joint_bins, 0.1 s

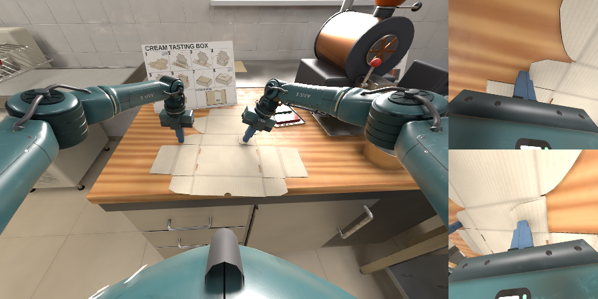R joints 91 17 -108 50 -58 66 -153, 611 -84 21, 0 38 -93, -2 -93 -38, 0. L joints 91 16 -107 47 -79 79 -152, 617 172 13, 0 3 -100, -3 -100 -3, 0. Torso joints 388. Base. Head 0 44. Camera 110 1 436, 73 0 -69, 0 -100 0

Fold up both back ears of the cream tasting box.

128 128 128 127 128 128 128 0 128 130 132 127 132 129 124 0 128 128 128 128 128 128
